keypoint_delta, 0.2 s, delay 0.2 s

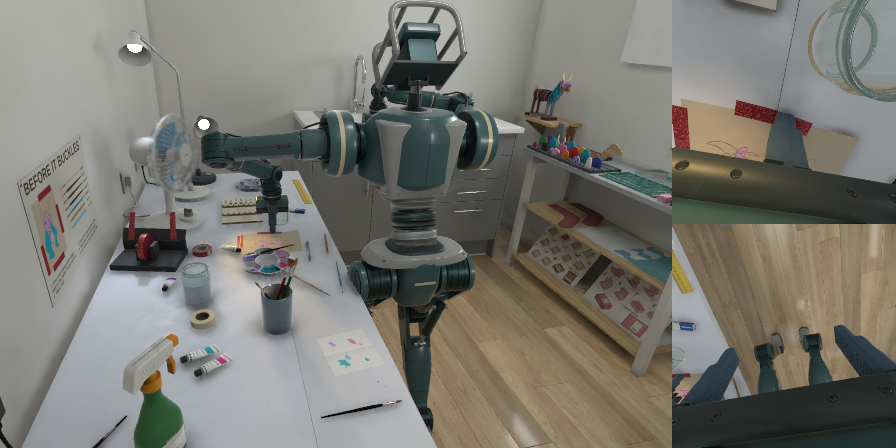R 170 418 1676, 0 100 0, 97 0 23, 110. L -204 669 1405, -1 100 2, 98 0 20, 0. Base. Camera 685, 1 42 91, 100 -3 0

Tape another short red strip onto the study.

R500500500 L498507512509500480501500478 B500500500
